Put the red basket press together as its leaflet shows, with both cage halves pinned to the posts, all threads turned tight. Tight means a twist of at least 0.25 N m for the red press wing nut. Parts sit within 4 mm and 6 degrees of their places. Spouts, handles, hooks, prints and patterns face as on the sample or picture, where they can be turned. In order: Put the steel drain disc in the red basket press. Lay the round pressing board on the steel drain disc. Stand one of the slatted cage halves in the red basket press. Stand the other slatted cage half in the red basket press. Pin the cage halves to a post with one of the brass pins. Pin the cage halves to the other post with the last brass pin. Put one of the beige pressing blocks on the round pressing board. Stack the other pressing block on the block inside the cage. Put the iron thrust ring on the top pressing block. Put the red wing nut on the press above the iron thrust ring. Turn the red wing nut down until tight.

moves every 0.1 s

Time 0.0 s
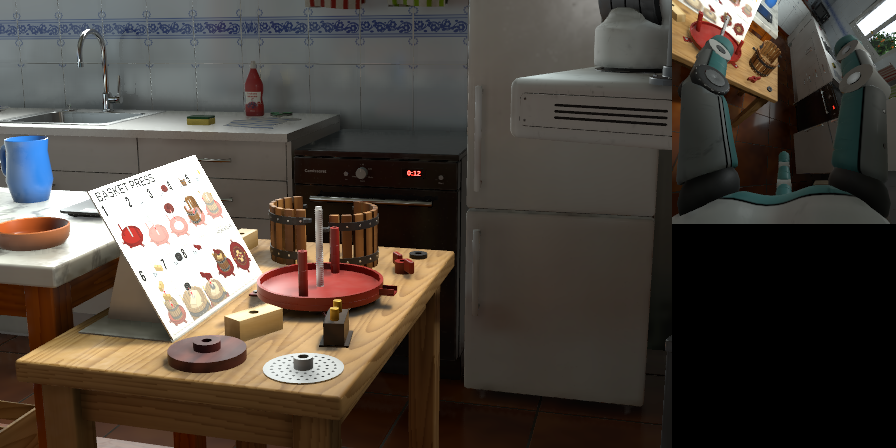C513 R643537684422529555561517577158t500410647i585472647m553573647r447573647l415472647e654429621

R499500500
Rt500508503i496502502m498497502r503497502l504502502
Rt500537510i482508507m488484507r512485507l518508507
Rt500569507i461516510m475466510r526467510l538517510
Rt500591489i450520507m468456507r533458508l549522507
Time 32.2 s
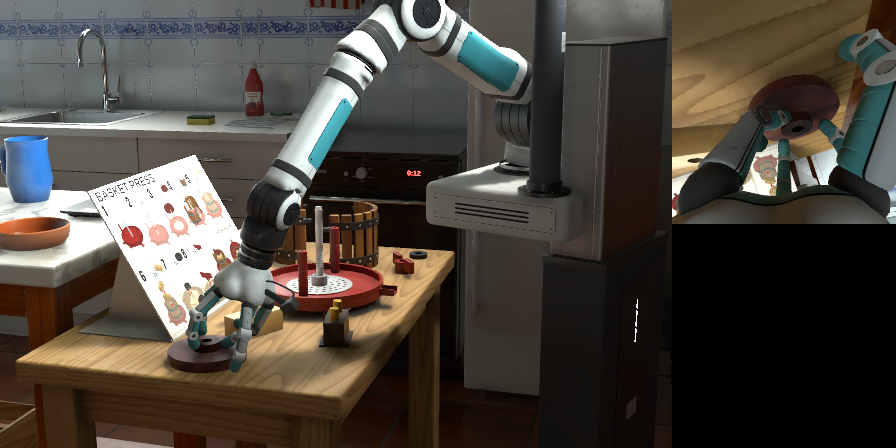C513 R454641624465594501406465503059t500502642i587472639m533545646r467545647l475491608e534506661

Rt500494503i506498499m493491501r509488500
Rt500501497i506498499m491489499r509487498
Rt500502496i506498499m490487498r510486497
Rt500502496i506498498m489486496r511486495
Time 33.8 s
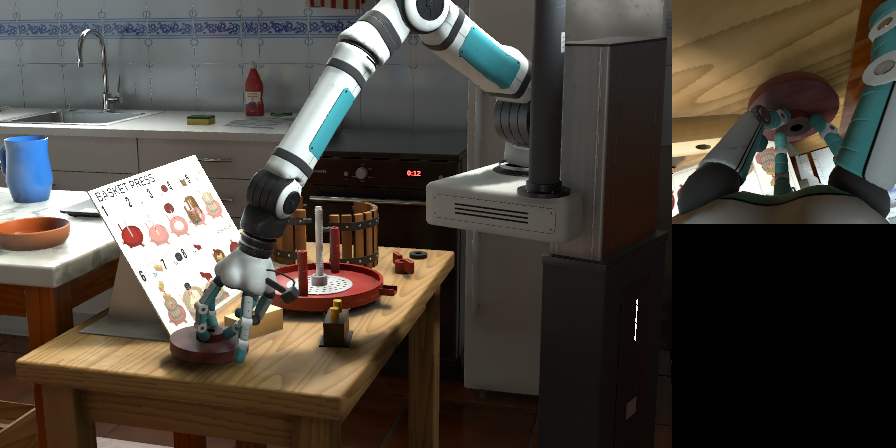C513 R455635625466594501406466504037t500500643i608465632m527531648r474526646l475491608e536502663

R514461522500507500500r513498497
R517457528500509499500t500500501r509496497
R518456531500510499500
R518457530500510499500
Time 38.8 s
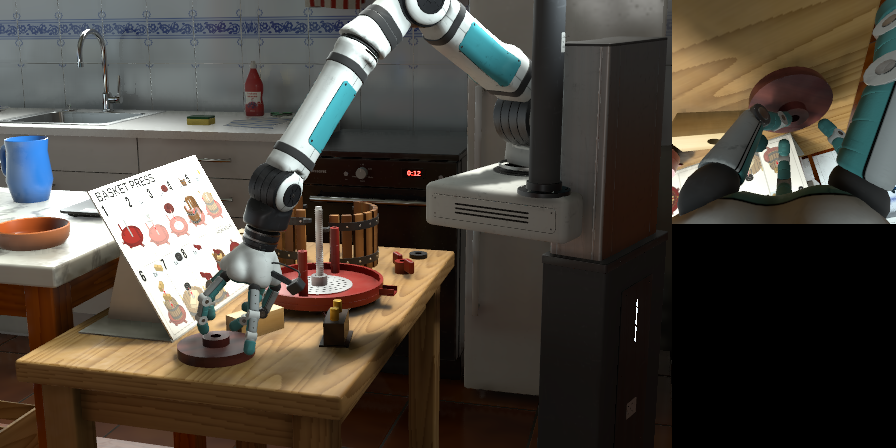C513 R458637630469595501405469503062t500503639i611464630m533546647r467546647l475491608e536501665

R501513500
R501509500
hold
R501501501
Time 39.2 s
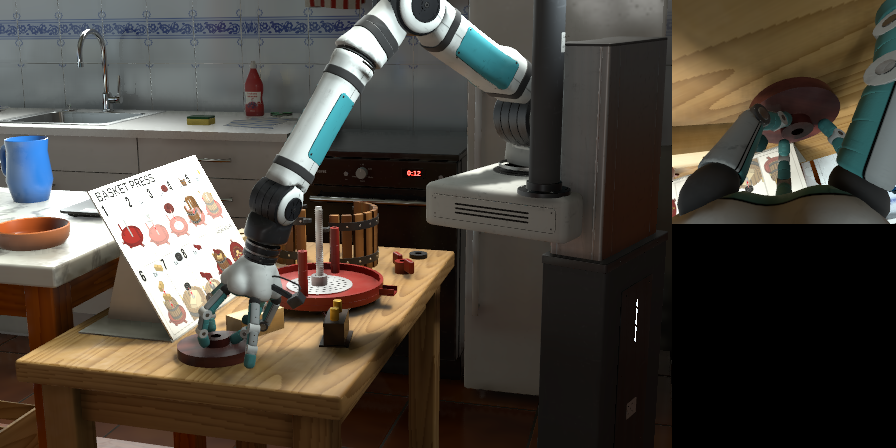C513 R457641629469595500405469503062t500503639i611464630m533546647r467546647l475491608e534504664

hold
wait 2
Rm492489500r507490501
Rm496494503r504494503
Rm491488499r508489500
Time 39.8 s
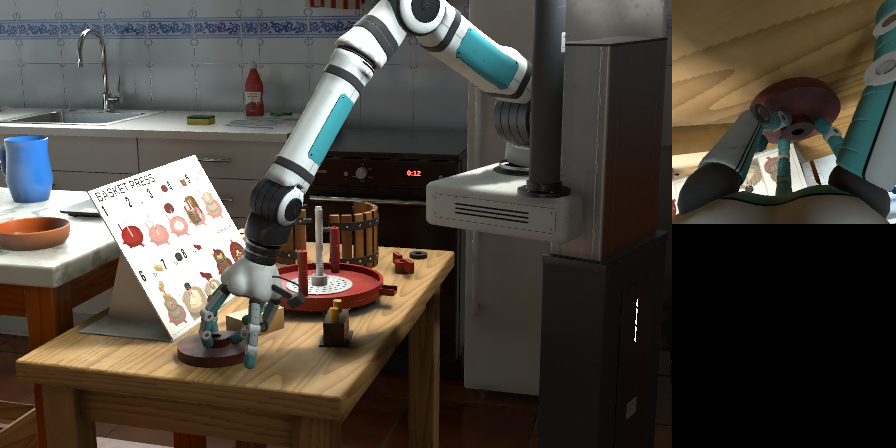C513 R457641630469595500405469503052t500503639i611464630m529540649r471541648l475491608e534504664

Rm491488498r509488499
Rm489486496r510486497
Rm488487495r511486496
Rt500499501m486489495r513487495
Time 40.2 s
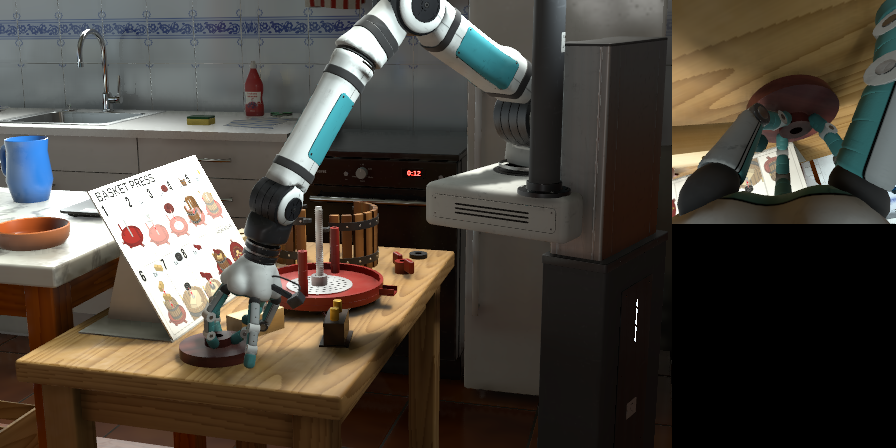C513 R457641629469595500405469503040t500502640i611464630m526529647r472533648l475491608e534504664

Rt500498503m483491494
Rt500497504m480494494
Rt500496504
Rt500495504
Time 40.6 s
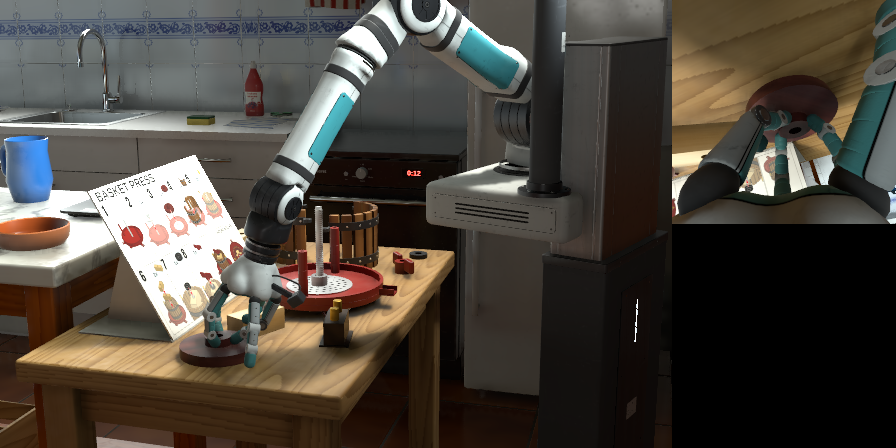C513 R457641629469595500405469502039t500502641i611464630m524529646r471532648l475491608e534504664

hold
R501500501
R500497499
R499492498
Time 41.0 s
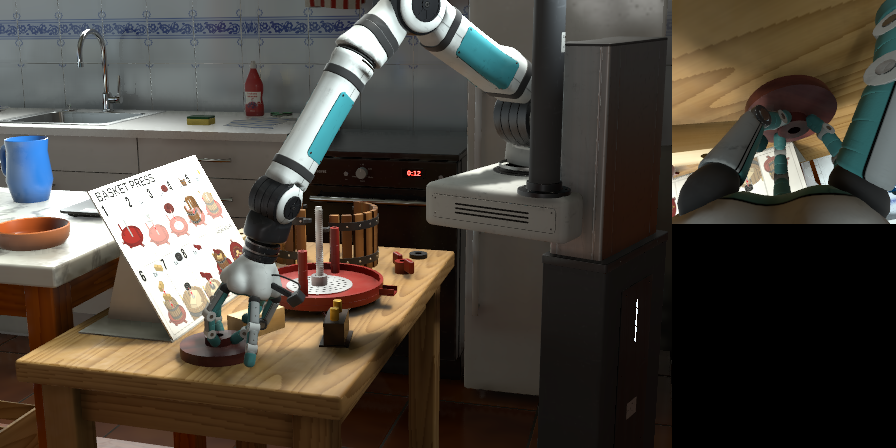C513 R457640629470595501405470503038t500501642i611464630m523529646r470530648l475491608e534504664

R499484496
R499476496
R499466497t500501499r516494496
R500457499t500502498
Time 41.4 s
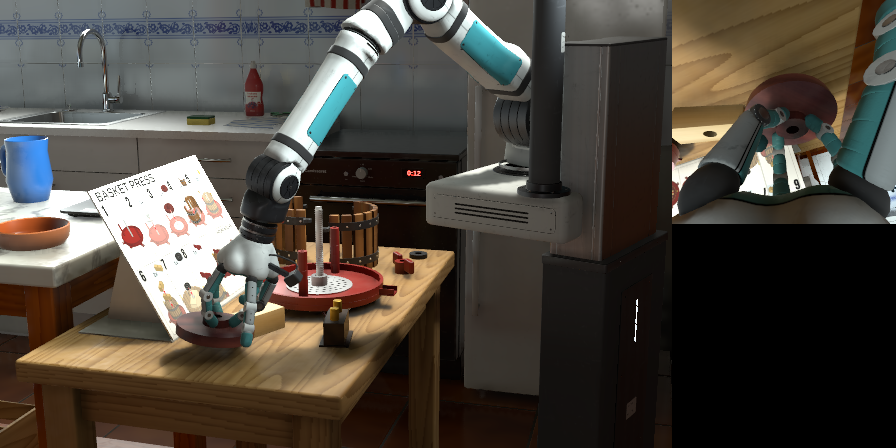C513 R457629628469595500405469503036t500498644i611464630m522527646r469528647l475491608e537499665

R500450500r517495496
R502447502500501500500t500502498
R507451511500504500500
R514457522500507500500t500502498
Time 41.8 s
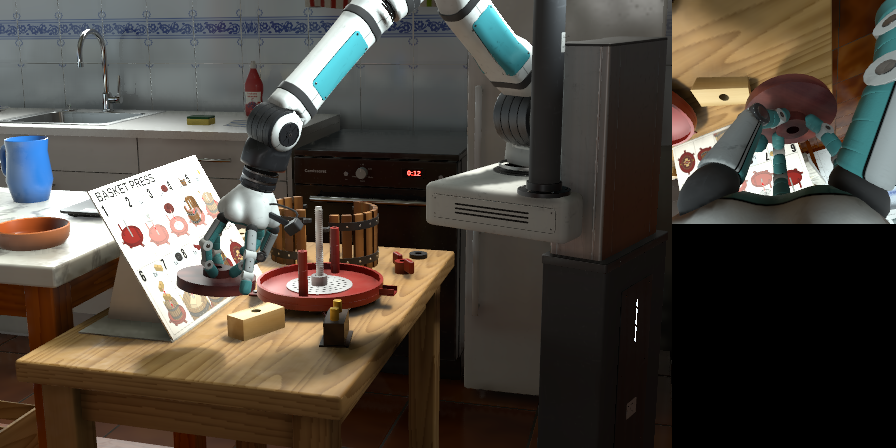C513 R458609631469595501405469506036t500499643i611464630m522528646r469528647l475491608e546489671

R520465533500510499500
R523470540500512499500
R525473542500513499500
R525474542501513499500
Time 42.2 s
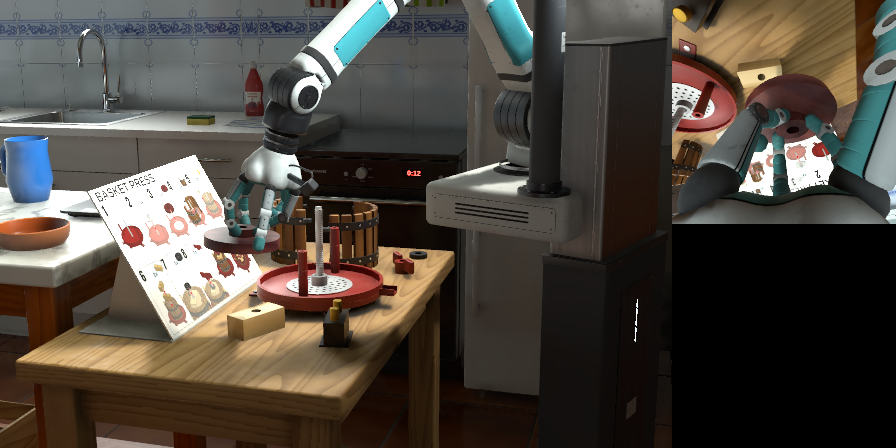C513 R468596647471596506407471523036t500499642i611464630m522528646r469528647l475491608e558478681

R526475542501513499500
R526478543501513500500
R527482545501513500500
R528487547501513500500
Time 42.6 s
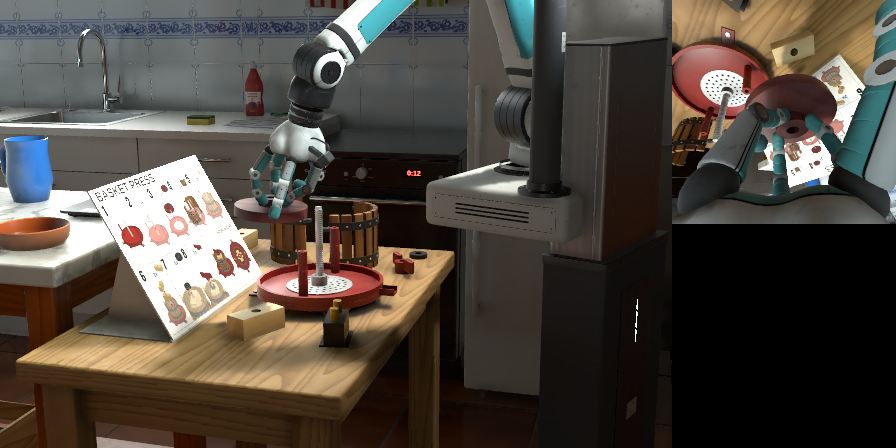C513 R479588666473596512413471540036t500499642i611464630m522528646r469528647l475491608e572471691

R528492547501513500500
R528496547501513500500
R527498546501513500500
R526499544501512501500
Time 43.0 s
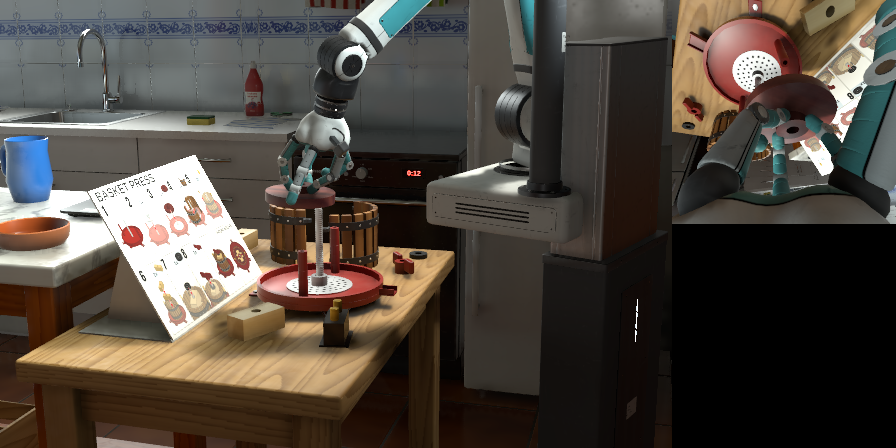C513 R490587686476595517422470555036t500499642i611464630m522528646r469528647l475491608e584468698

R523500538501510501500
R519501531501508500500
R512506520501506500500
R506510510
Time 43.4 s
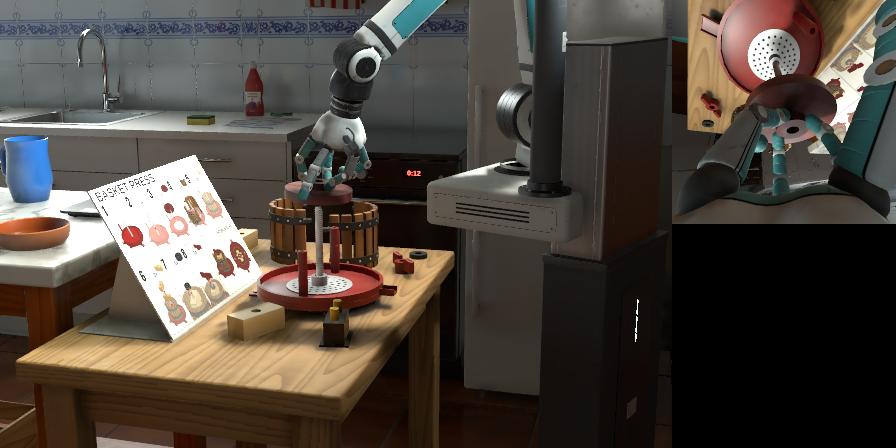C513 R497588697477595520428470563036t500499642i611464630m522528646r469528647l475491608e591468700

R503507503
hold
hold
R501499501
hold
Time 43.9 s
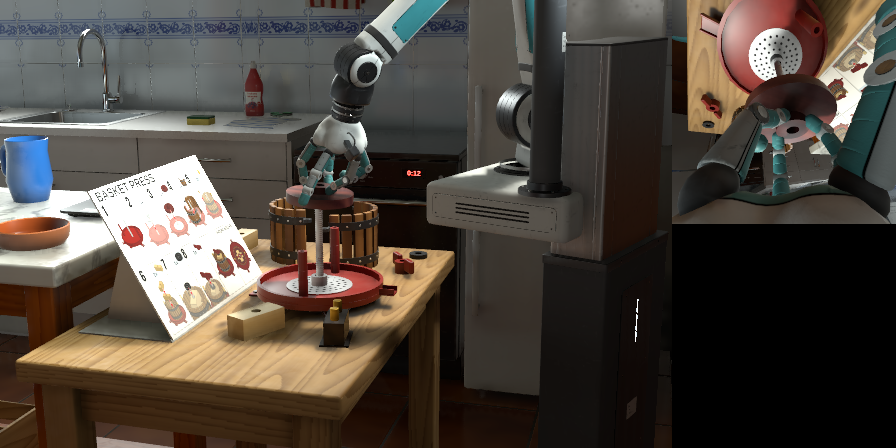C513 R497590698477595521429469563036t500499642i611464630m522528646r469528647l475491608e590468700

hold
hold
R500499500499500499500
R499500500498500498500
R499501500498500497500
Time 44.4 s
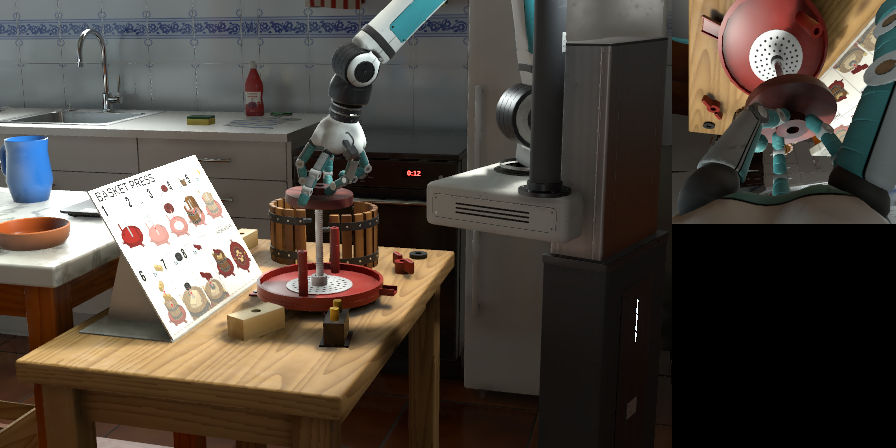C513 R497591698479596519428471563036t500499642i611464630m522528646r469528647l475491608e589468700

R499502500498500497500
R499507500498500498500
R499515501498501498500
R500525501500501500500
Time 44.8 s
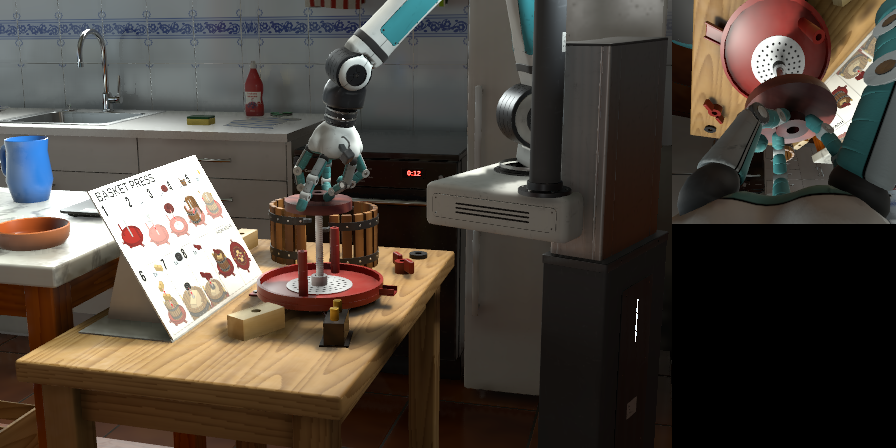C513 R496595698483597516427476565036t500499642i611464630m522528646r469528647l475491608e584468699

R501532500502500502500
R502535500
R502535500502500503500
R501535501503500503500
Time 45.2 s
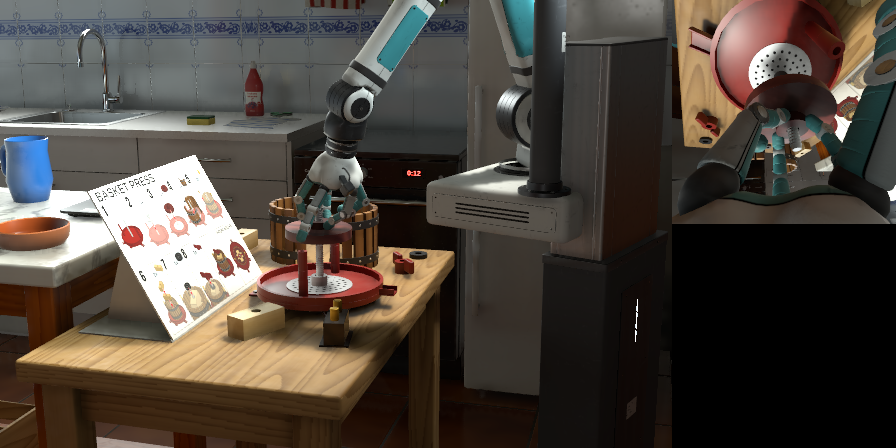C513 R496609698480596519428473564036t500499642i611464630m522528646r469528647l475491608e573471697

R501535500503500503500
R501534500502500503500
R501531500502500503500t500501499
R501523501
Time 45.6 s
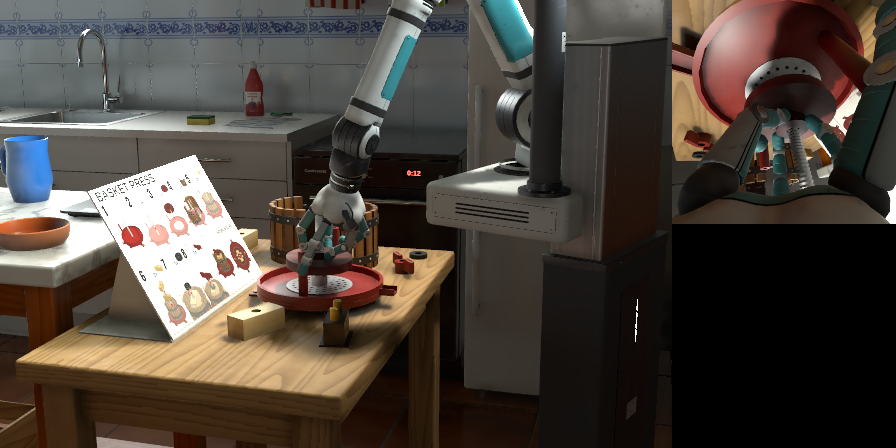C513 R496624698477595522429468563036t500499642i611464630m522527646r469528647l475491608e559476694

R501513501501500502500
R500505501t500501498
hold
hold
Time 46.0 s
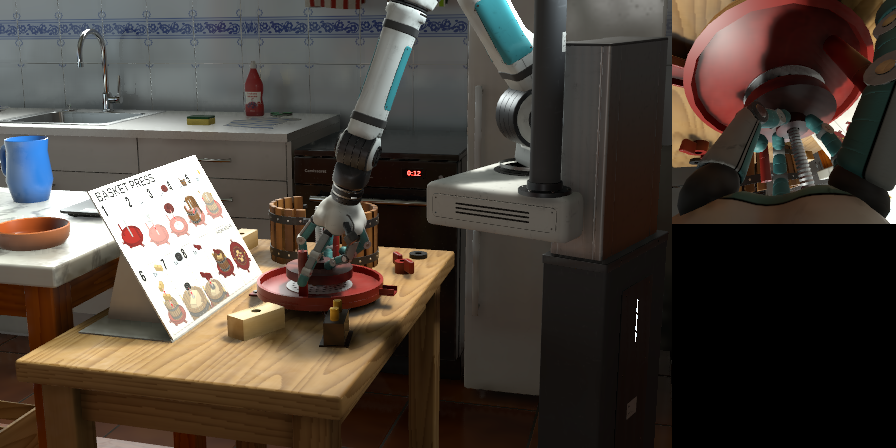C513 R496628698476594523430466563036t500499640i611464630m522528646r469528647l475491608e555478693

R501500500t500501499
hold
Rt500500501m504507500r495508500
Rt500500501m508511501r491512501
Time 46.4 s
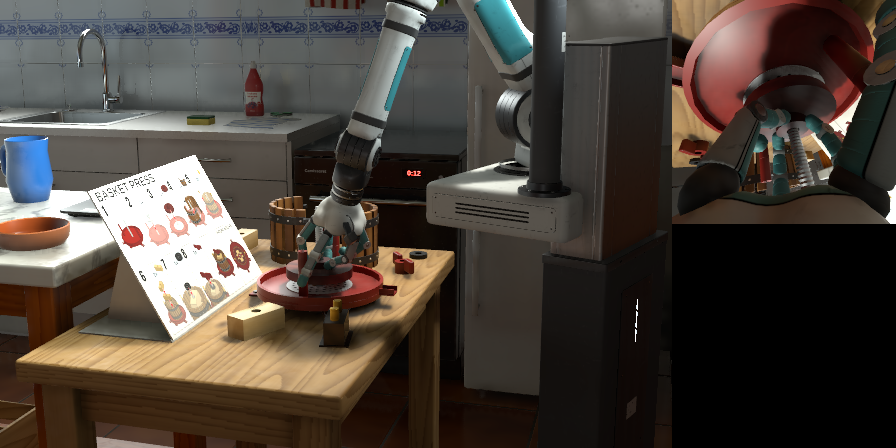C513 R496628698475594523430466563037t500500640i611464630m522529646r468529647l475491608e555478692

Rt500499500m508511501r490513501
Rt500499500m509512501r490513500
Rm508511499r496505499
Rm505506499r500500499
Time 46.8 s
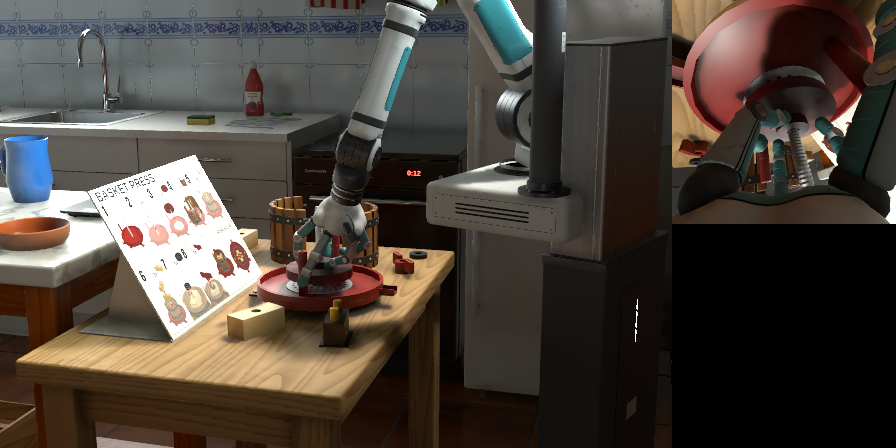C513 R496628698476594523430466563060t500500639i611464630m532542647r458543648l475491608e555478692

Rm502502499r502497500
Rr502497500
hold
hold
R502491499
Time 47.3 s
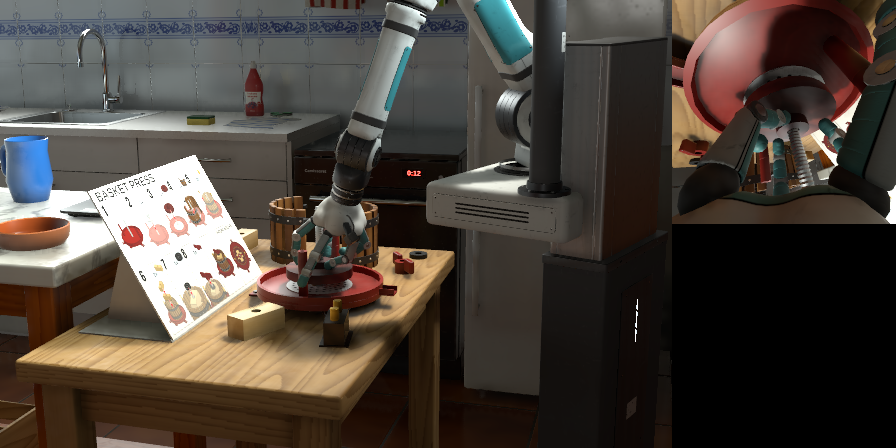C513 R496628698476594523430466563059t500500639i611464630m534545646r460540647l475491608e555478692

R503480498
R503466499r501500500
R502455500m499501501r503503500
R501446501r505504500
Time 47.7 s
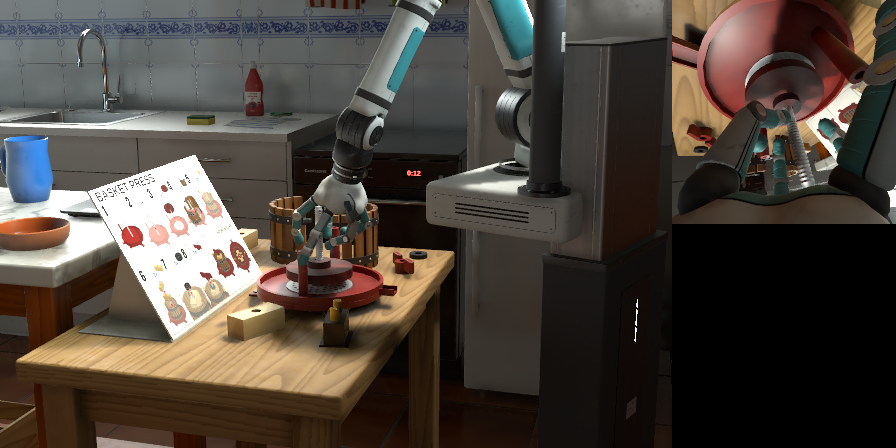C513 R496618697475594523430466563059t500500639i611464630m534545646r460540647l475491608e568472695

R501442503500499500500r504505500
R501443511501497501500m500501500r503504499
R501447522502495502500
R501457536504492505500
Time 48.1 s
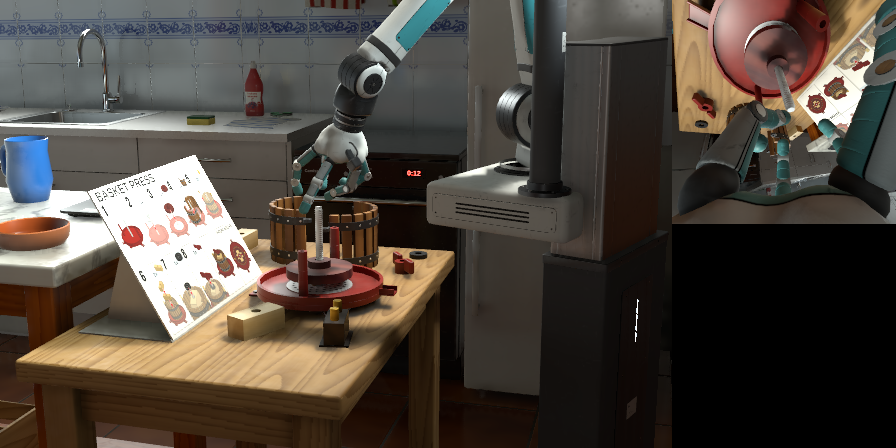C513 R497594700473594523428465560060t500500639i611464630m534546647r466545647l475491608e591468700

R502467548505490507500
R502477555506489507500
R502483557507488508500
R501487554508488508500
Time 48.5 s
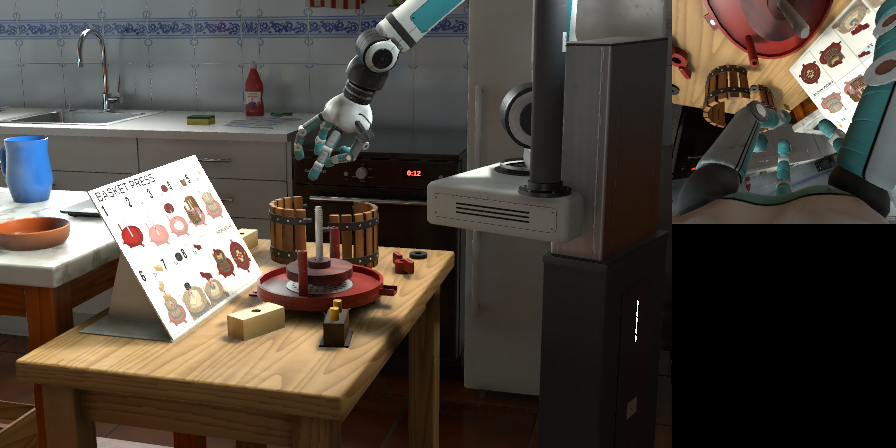C513 R496580723459588524424452544061t500500639i611464630m534546647r466546646l475491608e606468700

R502488551508490507500
R499491546507491505500
R495498542507491504500
R491502539507492503500
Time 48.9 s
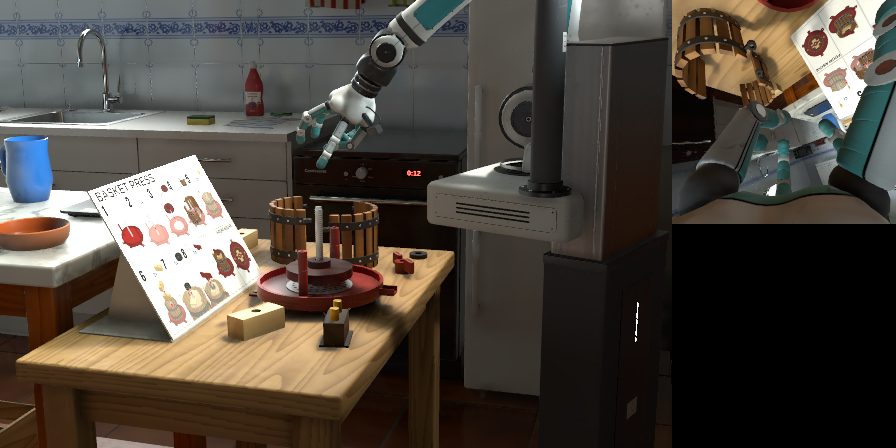C513 R495577743448582525423442528061t500500639i611464630m534546647r466546646l475491608e606468697

R486509539507492499500
R477518539506491494500
R471526539503491489500
R469528538499490483500
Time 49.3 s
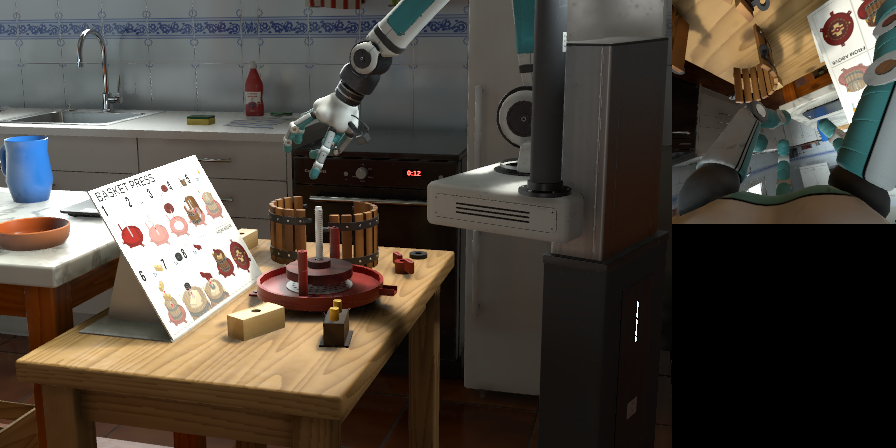C513 R486584759451584525416447514061t500500639i611464630m534546647r466546646l475491608e587468706

R470527536496490480500
R472525534495490480500
R473524532494491480500
R474523531493491481500
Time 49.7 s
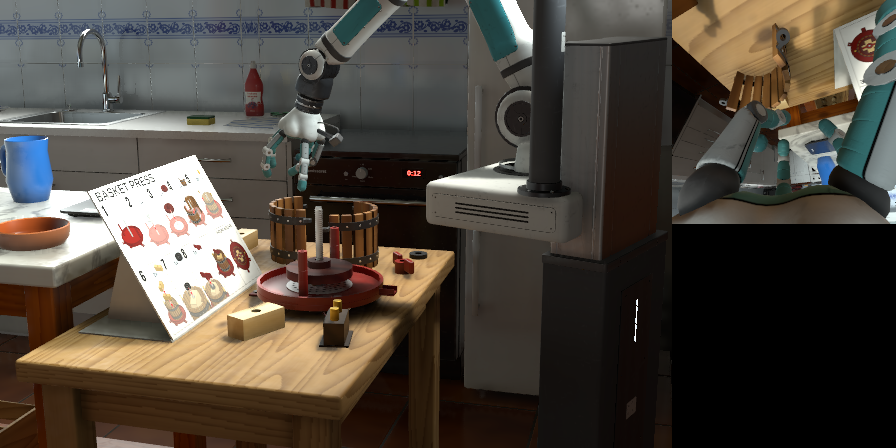C513 R474596773476596512403475503061t500500639i611464630m534546647r466546646l475491608e561477722

R474522530493491482500
R478518526493492485500
R484513520495494489500
R491507512497496494500
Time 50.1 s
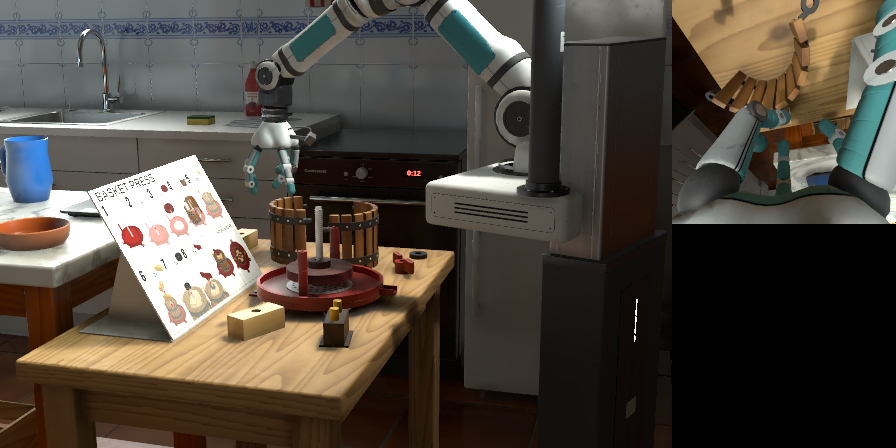C513 R464605784498600501400498493061t500500639i611464630m534546647r466546646l475491608e542494735

R497502505
hold
hold
hold
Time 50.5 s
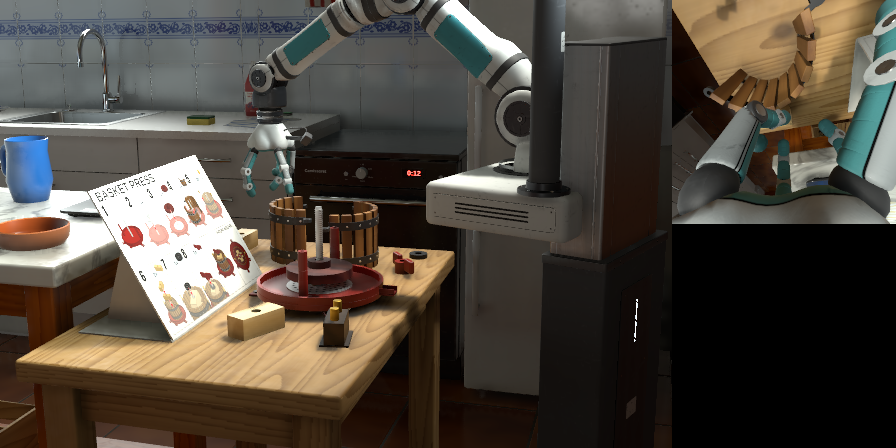C513 R463605785500600500400500491061t500500639i611464630m534546647r466546646l475491608e540496736

hold
Rt500495503m501501501r500502501l498499505
Rt500475512m505508502r495508502l484495524
Rt500449515i501500500m512517502r489516502l453485536
Rt500426506i502499499m516522499r486519500l423476519
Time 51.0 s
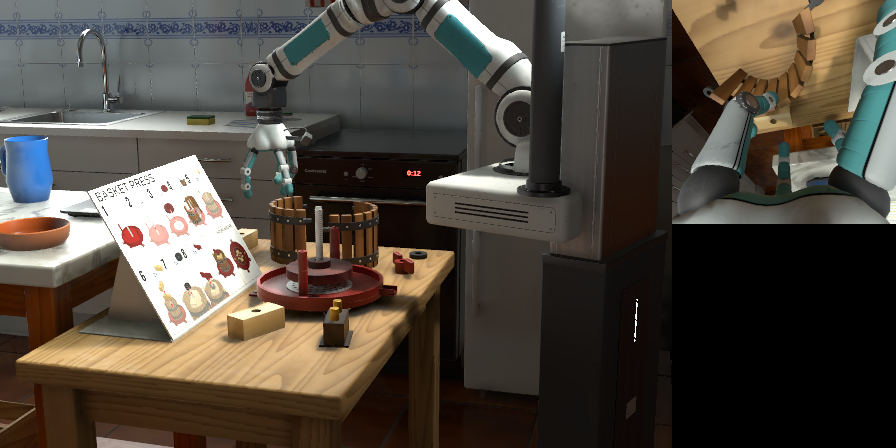C513 R463605785500600500400500491088t500476651i611464629m539554649r461554648l460487632e540496736

Rt500437497m513518498r486519498l435479503
Rt500457492m508512498l460487489
Rt500481494m504505499l484495490
Rl491497493
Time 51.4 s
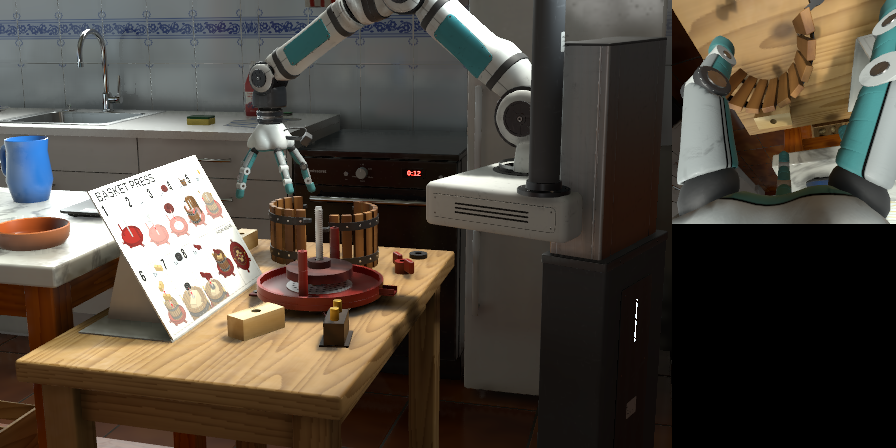C513 R463605785500600500400500491158t500411648i613463629m552573647r448572647l394466635e540496736

Rt500499499l493498494
Rt500506500i496501503m497496501r503495501l514505510
Rt500526507i484505512m488484505r511484505
Rt500531507i484505512r511484505l516505511
